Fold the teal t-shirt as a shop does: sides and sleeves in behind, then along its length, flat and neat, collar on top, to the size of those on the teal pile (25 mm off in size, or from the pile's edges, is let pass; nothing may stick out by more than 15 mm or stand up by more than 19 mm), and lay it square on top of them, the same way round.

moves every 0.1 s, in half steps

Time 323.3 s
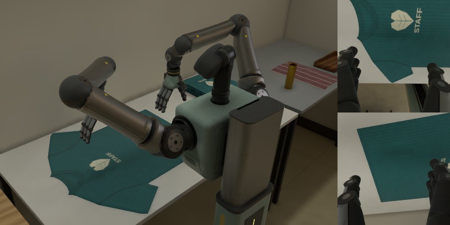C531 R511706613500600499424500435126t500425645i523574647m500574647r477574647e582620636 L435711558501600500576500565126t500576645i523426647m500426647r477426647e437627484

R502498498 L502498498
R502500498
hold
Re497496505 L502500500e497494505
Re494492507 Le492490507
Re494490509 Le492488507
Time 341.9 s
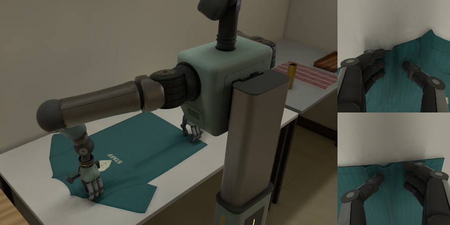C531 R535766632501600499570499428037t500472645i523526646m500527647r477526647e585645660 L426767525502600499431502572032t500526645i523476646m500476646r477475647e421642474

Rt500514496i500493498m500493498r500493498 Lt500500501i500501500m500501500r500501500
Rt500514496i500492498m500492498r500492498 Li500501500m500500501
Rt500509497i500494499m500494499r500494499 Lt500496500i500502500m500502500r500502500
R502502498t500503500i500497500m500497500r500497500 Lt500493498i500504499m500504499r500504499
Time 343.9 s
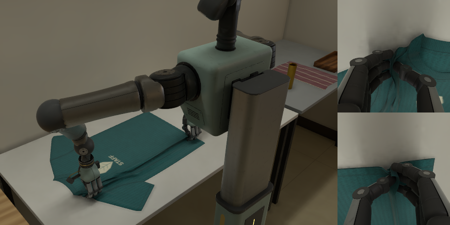C531 R535766632501600499570499428000t500496640i523504643m500513645r477505644e585645660 L426767525502600499431502572001t500507641i523490645m500487646r477491645e422642474

Rt500513493r500495498 Li500509497
Ri500497499 Lt500485492
Rt500513493m500486495r500495498 Lr500509496
Ri500498499 Lm500512495
hold
Li500509496
hold
R504502499 L502498500
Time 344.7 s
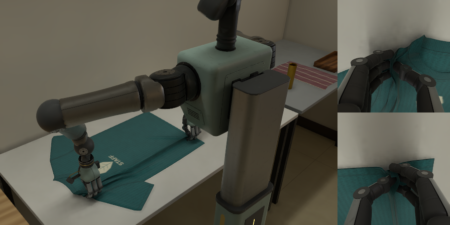C531 R535766632501600499570499428000t500496641i523501642m500513646r477504643e585645660 L426767525502600499431502572001t500507641i523491645m500488646r477491645e421642474

R504496499 L500492500
R504488501502500500500 L500484500502500502500
R502482502t500513493m500485495 L500478500
R502478502r500495499 L500478498502498502500t500485492m500513495
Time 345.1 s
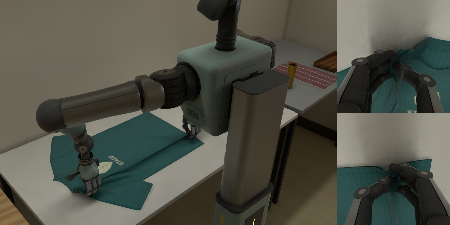C531 R535763632501600500570500428000t500497641i523501642m500514646r477504643e586644660 L425763526501600499431501572001t500507641i523493644m500488646r477493644e422641472

R499472504t500513493i500499500 L498472502
R496468507i500498500r500495498 L492468507
R494466511t500514492m500484494 L492466509
R494464511m500483494r500495497 L492464509
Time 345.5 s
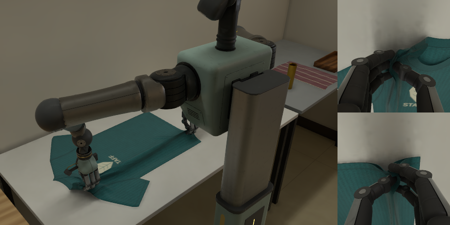C531 R534757633500600500570500428000t500497641i523500642m500514647r477503644e587640661 L424758527500600500430500572001t500506641i523493644m500488646r477493644e423638469

R494464509 L492464507r500507497
R492466509i500499500r500495498 L492464507
R491464512 L490462510
R489462514 L487462514
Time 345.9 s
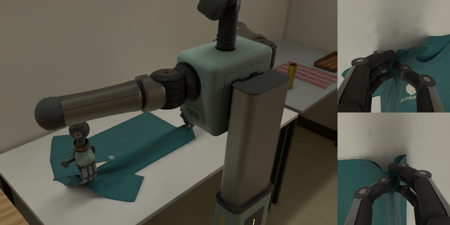C531 R532749636501600500570500428000t500497641i523499642m500514647r477503644e587636662 L421749529500600500430500572001t500506641i523493644m500488646r477494644e423636468

R488462516 L485462515
R487464516r500494498 L487462514
R487462516t500515492 L487462516
R488462516e496474499 L487462516500502502500
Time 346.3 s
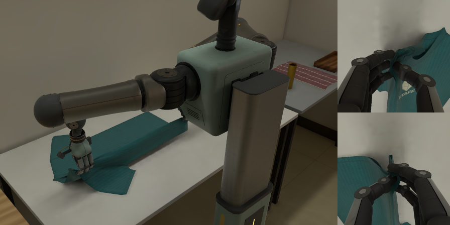C531 R528741640501600500570500428000t500497641i523499642m500514647r477502644e587631662 L418741533501600500430500572001t500507641i523493644m500488646r477494644e423634469

R488462516i500499499e494474499 L485462513
R488464516t500515491i500498499m500482493r500494497e496478499 L487464514500500500500
R494478509e498488500 L492478509
Rm500481493e496498499
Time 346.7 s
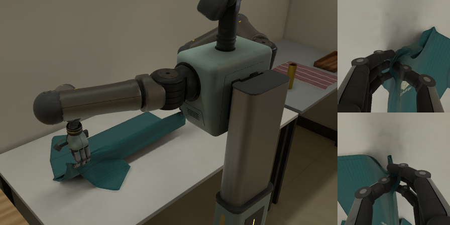C531 R526735642501600500570500428000t500498642i523497641m500514647r477502644e587626662 L415735536500600500431500572001t500507641i523493644m500488646r477494644e422632470

Ri500499500 L502496498
hold
hold
hold
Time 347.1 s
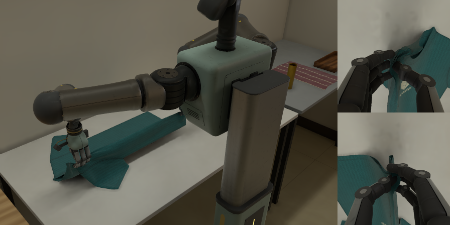C531 R526735642501600500570500428000t500497642i523497641m500514648r477502644e587626662 L415735536500600500431500572001t500507641i523493644m500488646r477494644e422632470

R502498500r500493497
hold
hold
hold
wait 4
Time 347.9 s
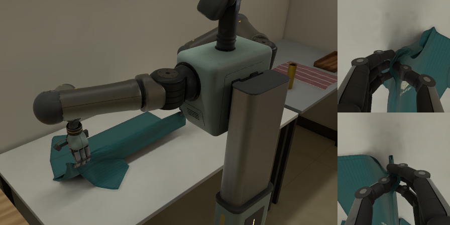C531 R526735642501600500570500428000t500497642i523497641m500514648r477502644e587626662 L415735536500600500431500572001t500507641i523493644m500488646r477494644e422632470

R494482511 L492480511
R483462521 L481462521
R479454524e496488499 L477454524e493480525
R479456524e494474499 L479456522
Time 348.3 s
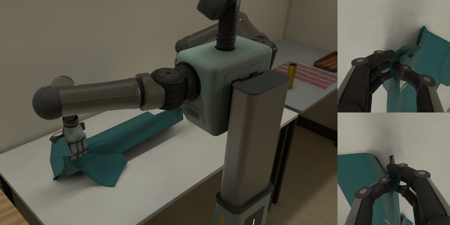C531 R522727647501600500570500428000t500497642i523497641m500514648r477502644e586624661 L411728540501600500431500572001t500507641i523493644m500488646r477494644e421630472

R481458525e487464495 L479456522
R481456523 L479456522
R481456523 L479454522e494476529
R481456525502500502500 L479456522e494468529
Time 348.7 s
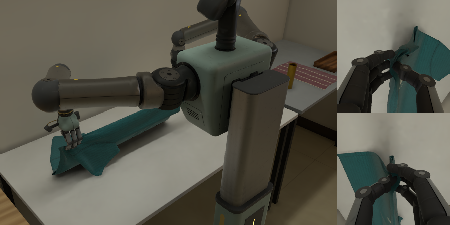C531 R517718652501600500570500428000t500497642i523497641m500514648r477502644e584617660 L405718545501600500431500572001t500507641i523493644m500488646r477494644e420626476

R478458526 L479458524502500502500e496466528
R481462525503502505500t500516491 L479460522503500505500e499470526
R481462525505502505500 L477460524503500505500e498476520
R480460527505500505500 L479460524505500505500e498482520
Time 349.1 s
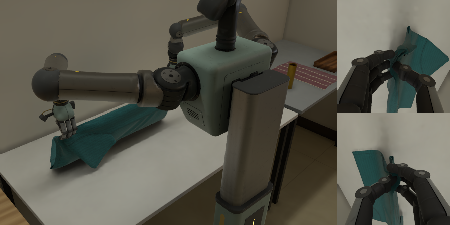C531 R511709658497600503569504428000t500498642i523497641m500514648r477502645e583613659 L400710551498600503431497572001t500507642i523493644m500488646r477494644e420619481

R478462526505500505500i500499500 L479462524505500505500
R479464524505500505500m500480493e486476491 L477462524505500505500e500478520
R478462526505500505500e482466488 L477462524505500505500e501472523
R481464525505500503500r500493496e484472488 L479464522505500505500t500484492e500476520
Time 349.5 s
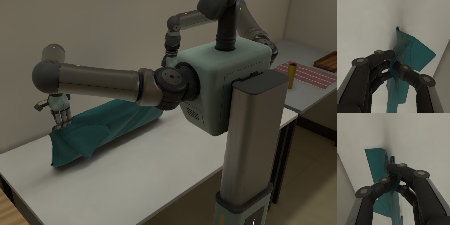C531 R506702664494600506569509428000t500498642i523496642m500514648r477502645e581607658 L394702557495600506431492572001t500507642i523493644m500488646r477494644e420615483

R489476514504500503500i500499500 L489476512
hold
hold
Rt500517490r500493497 L502498498t500484491i500508497r500508497
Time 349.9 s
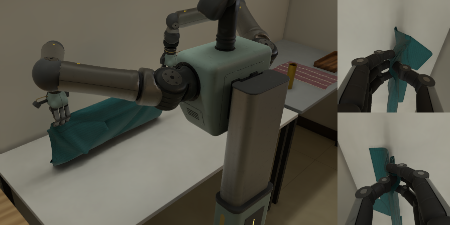C531 R504700665493600507569510429000t500498642i523496642m500514648r477502644e580605657 L393700558494600507431491572001t500506642i523493644m500487647r477493644e420613484

R504500499m500480492 L504500499500500502500
R512510490502500502500 L512508490502500502500m500514495
R520520482505500505500r500492496 L520520482503500505500
R525526477505500505500 L526524475505500505500
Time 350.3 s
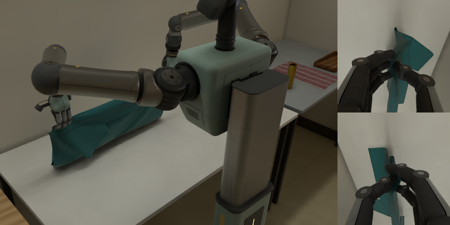C531 R506702663492599509569512429000t500498642i523495642m500514648r477502645e583606658 L395703556492599508431489572001t500506642i523493645m500487647r477494645e420615481

R528526475505500505500 L526524475507500506500
R525528477505500505500 L523526476507500506500
R525528479505500505500 L523526476505500505500
R525528479505500505500 L523526476505500505500
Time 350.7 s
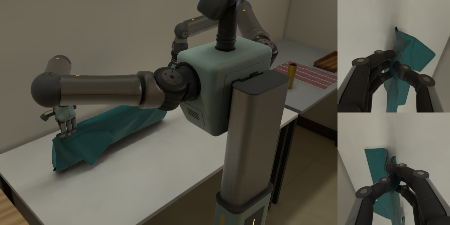C531 R511708658488598513569518429000t500498642i523495642m500514648r477502645e588609659 L400709551488599512432483571001t500506642i523493645m500487647r477494645e422620472

R525528477505500505500 L523526476505500505500
R525526477505500505500 L525526477505500505500
R525526477505500505500 L525526477505500505500
R525528477505500505500e510510502 L523526478507500504500
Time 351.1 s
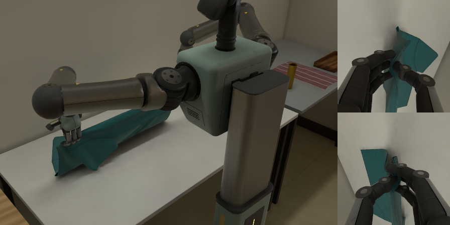C531 R517716653484597517568524430000t500498642i523495642m500514648r477502645e592613660 L405716545484597516433477570001t500506642i523493645m500487647r477494645e424624465

R523528478505500505500e510510502 L523526476507500504500
R523526478505500505500 L523526476505500505500i500508497
R525526477505500505500 L523524478505500505500
R525526479505500505500 L523524478505500505500
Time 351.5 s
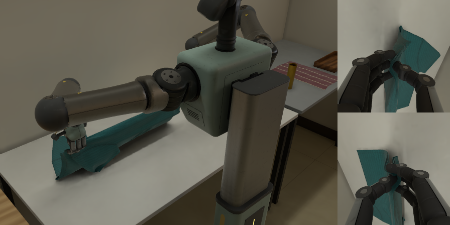C531 R521722648480596521567529431000t500498642i523495642m500514648r477502645e594616661 L410722541481596521434472569001t500506642i523494645m500487647r477494645e428629457

R525528477505500505500 L525526477505500505500t500483491
R525528477505500505500 L525528477505500505500
R525528477505500505500 L523526476507500506500
R523526478505500507500 L523524476507500506500m500515494
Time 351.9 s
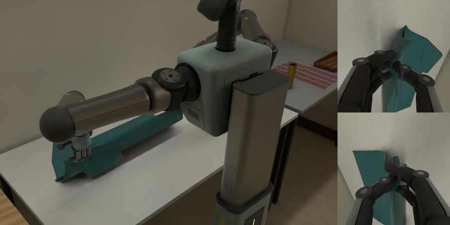C531 R526728643477594525565534433000t500498642i523495642m500514648r477502645e596621661 L414729536477594525435466568001t500506642i523493645m500487647r477494645e432633449

R523528476505500507500e514532503 L523526476505500505500i500508496r500508496
R525528477505500505500e516542503 L523526478505498505500
R525528479505500505500e516544501 L523526478507500506500e521498476
R525528479505500505500e515538499 L523526478507500506500e524498474
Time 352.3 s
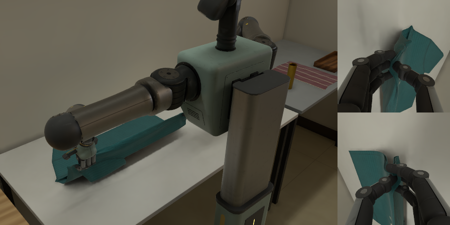C531 R531735638473592528564539434000t500498642i523495642m500514648r477502645e599629662 L419735531473592528436461567001t500506642i523494645m500487647r477494645e437635443

R525528479505500505500e519540496 L526528475505500505500r500508497
R525528477505500505500e527548496 L525526477507500506500
R523526476505500505500e526546495 L523526478507500506500e519496479
R523526476505500505500e524538493 L523528478507500506500e508492489
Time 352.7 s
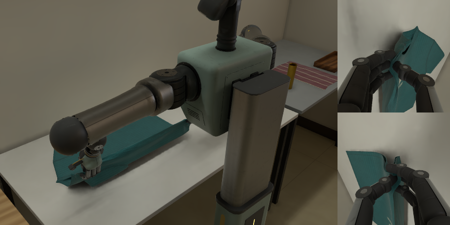C531 R535740634470590532563543435000t500498642i523495642m500514648r477502645e604639661 L423740526470590531438457565001t500506642i523494645m500487647r477494645e442635438

R523528476505500507500e528530492 L523528478505500505500e508488493
R523528476505500507500e543534489 L523526478505500503500e505492497
R523528476505500505500e557544483 L523526478507500504500e500492500
R521524478505500505500e557538481 L521524480507500506500e495496505
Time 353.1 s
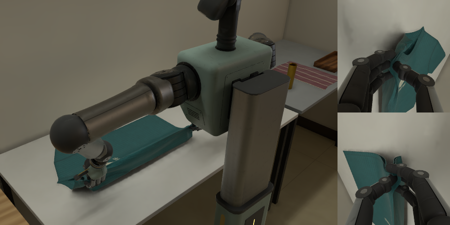C531 R540747628466587535561549437000t500498642i523495642m500514648r477501644e612647659 L429747521467587535439451563001t500506642i523494645m500487647r477495645e443633437

R519522479505498505500e548524484 L521522480505498505500e492500509
R516520481503498505500e531516488 L518520481503498505500i500508497e490504510
R513518484503500505500e507514495 L515518485503500505500e491504514
R511516486503500507500e482518500 L515518487505500503500e489508512
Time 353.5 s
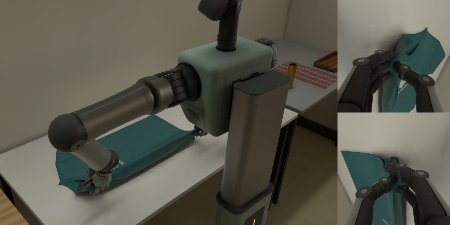C531 R544752624464586538559552438000t500498642i523495642m500514648r477501644e618652656 L432752517464585537441448562001t500506643i523494645m500487647r477495645e441633439

R513516486505500507500e471530500 L515518485505500503500e489510514
R517518487505500505500e478550489 L516520481505500503500
R519522486505500505500e484564480 L519522479505498505500
R520524484507498506500e483572474 L521524480505498505500t500482490
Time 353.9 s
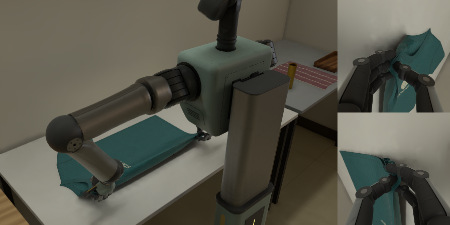C531 R547757621462583540558555440000t500498642i523495642m500514648r477501644e614662654 L436757514461583540442444560001t500507643i523494645m500487647r477495645e438636443

R520526482507498506500e491574465 L521526478505500505500
R523528480507500508500e504570462 L521528476505500505500
R522526482507502508500e514560460 L521526476505498505500e494540517
R515516487e514538472 L516516483
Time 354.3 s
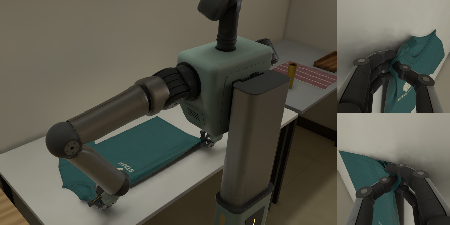C531 R552762617458580543556560442000t500498642i523495642m500514648r477501644e615676646 L440762509459580543444440558001t500506643i523494645m500487647r477495645e435644447

R507506495 L510506492
R502500500502500500500
hold
hold
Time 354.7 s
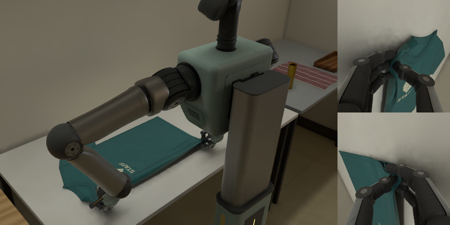C531 R552763617458580544555561443000t500498642i523495642m500514648r477501644e615679645 L440763509458580543444440557001t500506643i523494645m500487647r477495645e436646447

hold
R504500499
hold
hold
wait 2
